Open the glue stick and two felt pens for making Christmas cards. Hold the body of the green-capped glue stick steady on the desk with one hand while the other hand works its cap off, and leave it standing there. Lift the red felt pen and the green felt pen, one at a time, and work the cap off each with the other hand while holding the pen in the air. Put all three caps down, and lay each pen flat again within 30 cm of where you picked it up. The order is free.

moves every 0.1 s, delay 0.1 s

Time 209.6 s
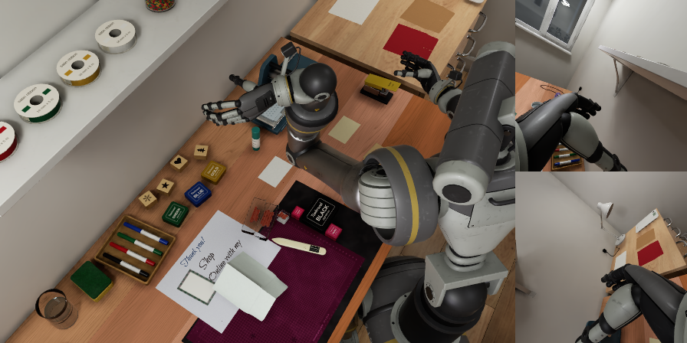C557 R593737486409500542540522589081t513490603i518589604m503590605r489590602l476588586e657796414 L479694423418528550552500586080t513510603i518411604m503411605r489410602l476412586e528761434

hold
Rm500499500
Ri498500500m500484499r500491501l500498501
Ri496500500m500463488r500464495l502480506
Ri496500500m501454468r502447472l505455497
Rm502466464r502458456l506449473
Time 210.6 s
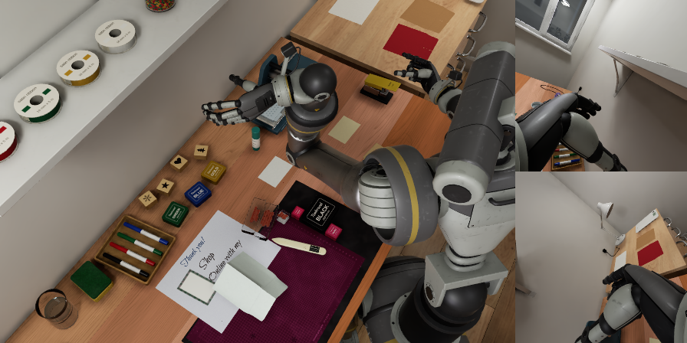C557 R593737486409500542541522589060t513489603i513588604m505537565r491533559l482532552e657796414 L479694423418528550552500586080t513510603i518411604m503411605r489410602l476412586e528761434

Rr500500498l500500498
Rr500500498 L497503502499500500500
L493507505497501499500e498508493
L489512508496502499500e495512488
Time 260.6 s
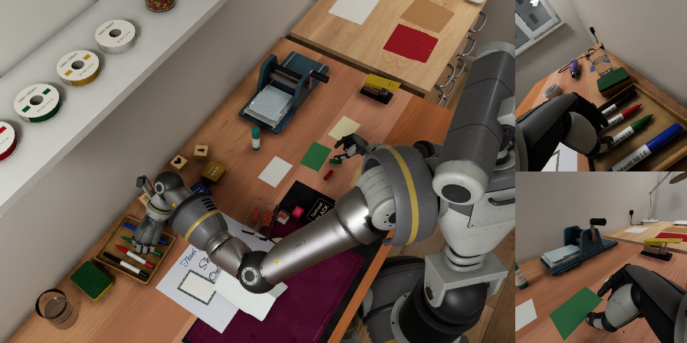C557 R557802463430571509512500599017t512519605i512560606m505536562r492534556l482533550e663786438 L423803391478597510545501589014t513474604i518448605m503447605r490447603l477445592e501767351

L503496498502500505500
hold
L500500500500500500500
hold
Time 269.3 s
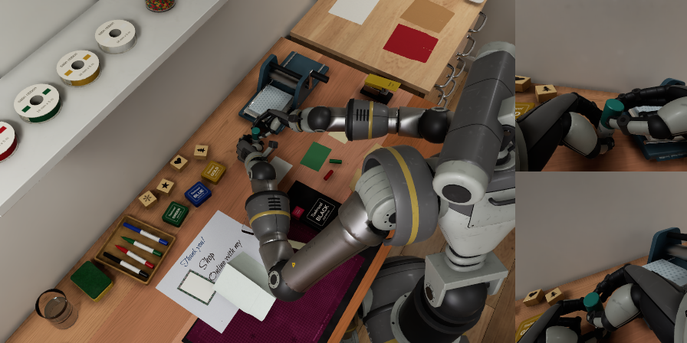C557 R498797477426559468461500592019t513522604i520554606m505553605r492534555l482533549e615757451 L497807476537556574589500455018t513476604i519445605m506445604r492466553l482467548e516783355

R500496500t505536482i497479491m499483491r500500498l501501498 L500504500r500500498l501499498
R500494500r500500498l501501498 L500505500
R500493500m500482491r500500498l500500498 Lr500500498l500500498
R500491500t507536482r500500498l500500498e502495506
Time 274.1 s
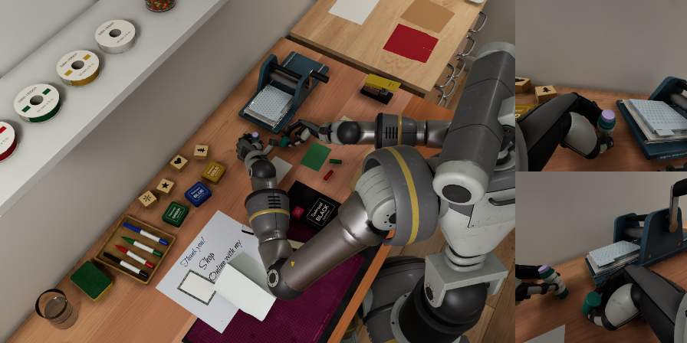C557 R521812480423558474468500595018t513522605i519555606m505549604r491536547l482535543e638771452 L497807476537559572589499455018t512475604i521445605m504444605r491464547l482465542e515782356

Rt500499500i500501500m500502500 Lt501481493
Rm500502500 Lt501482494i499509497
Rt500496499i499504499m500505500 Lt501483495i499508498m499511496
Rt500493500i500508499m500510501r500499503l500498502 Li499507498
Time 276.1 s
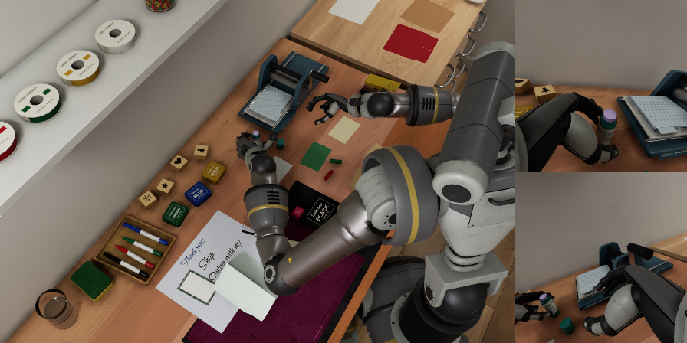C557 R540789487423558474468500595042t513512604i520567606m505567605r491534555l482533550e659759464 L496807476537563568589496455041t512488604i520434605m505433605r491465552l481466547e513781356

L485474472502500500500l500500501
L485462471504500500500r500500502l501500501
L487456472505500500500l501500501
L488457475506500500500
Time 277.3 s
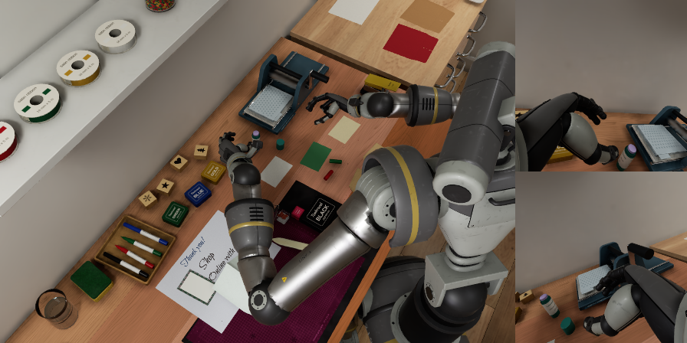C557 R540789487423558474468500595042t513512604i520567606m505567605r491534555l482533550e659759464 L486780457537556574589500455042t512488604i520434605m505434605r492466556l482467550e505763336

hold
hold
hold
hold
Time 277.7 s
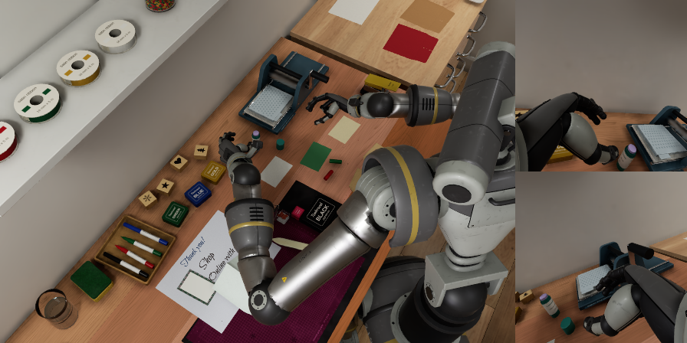C557 R540789487423558474468500595042t513512604i520567606m505567605r491534555l482533550e659759464 L486780457537556574589500455042t512488604i520434605m505434605r492466556l482467550e505763336

hold
hold
hold
hold
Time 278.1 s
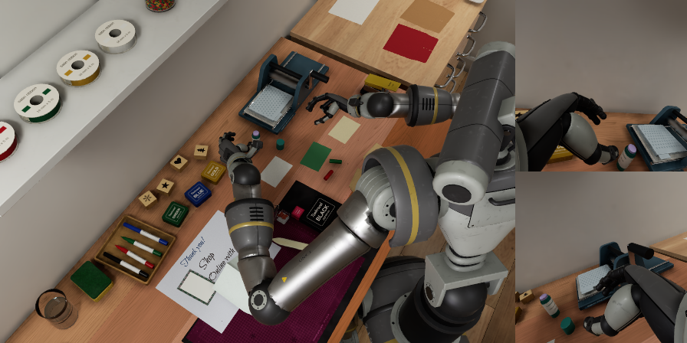C557 R540789487423558474468500595042t513512604i520567606m505567605r491534555l482533550e659759464 L486780457537556574589500455042t512488604i520434605m505434605r492466556l482467550e505763336

done
